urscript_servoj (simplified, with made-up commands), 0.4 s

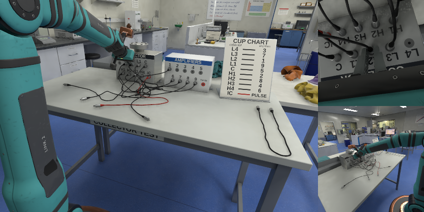R joints -9 -1 110 -22 22 28, 796 86 114, 78 -2 -62, 2 100 0, 13. Camera -182 -386 364, 86 26 -43, 30 -95 3
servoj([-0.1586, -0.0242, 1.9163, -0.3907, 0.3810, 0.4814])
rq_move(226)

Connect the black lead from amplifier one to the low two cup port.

servoj([-0.1588, -0.0224, 1.9148, -0.3905, 0.3810, 0.4809])
rq_move(203)
